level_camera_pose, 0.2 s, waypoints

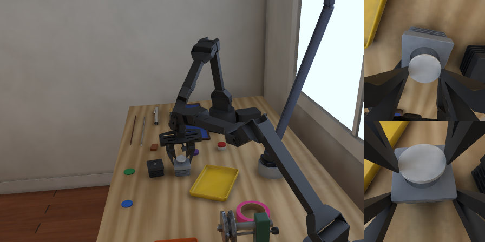R -43 659 1123, 3 79 -61, -100 1 -5, 59. L -43 614 1099, -5 95 32, -99 0 -16, 37. Camera 689, -3 40 92, 100 6 0
R489665531503579439400501495059 L489654525495595532401500484037

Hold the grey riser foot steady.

R489665531503579439400501495055 L489654525495595532401500483035
